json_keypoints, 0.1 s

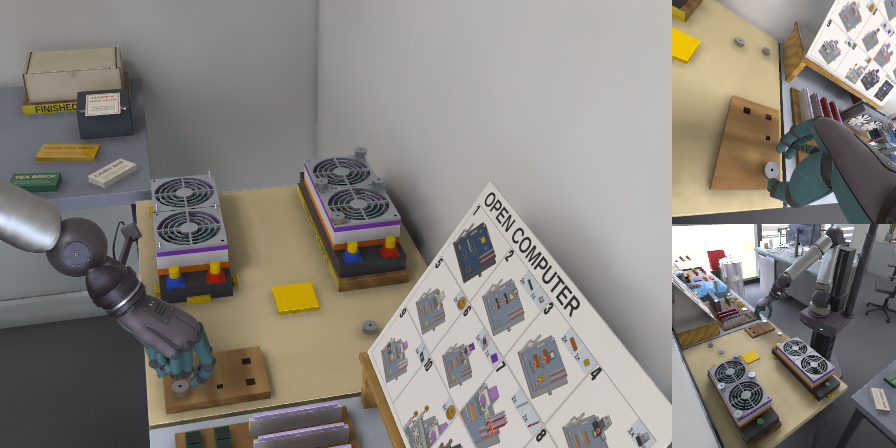R 405 -158 57, 0 0 -100, 82 -57 0, 34, tips 15 22 125, 24 72 126, 6 72 125, -10 40 66, -21 39 59. Base. Camera 245 -1001 848, 36 76 -54, 91 -41 2
{"arm": {"points": [405.2, -157.4, 177.0, 382.6, -142.3, 57.0, 427.4, -173.2, 57.0], "thumb": [15.2, 22.3, 124.6], "index": [23.9, 71.7, 125.7], "middle": [6.1, 71.6, 125.4], "ring": [-10.0, 40.2, 65.6], "little": [-20.8, 39.0, 59.4]}, "base": [0.0, 0.0, 0.000]}

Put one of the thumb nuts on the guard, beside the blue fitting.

{"arm": {"points": [404.8, -157.5, 155.7, 382.3, -142.3, 35.7, 426.8, -173.4, 35.8], "thumb": [15.3, 22.3, 124.7], "index": [23.9, 71.6, 125.7], "middle": [6.1, 71.8, 125.6], "ring": [-10.0, 40.2, 65.4], "little": [-21.0, 38.7, 59.2]}, "base": [0.2, 0.1, 0.000]}
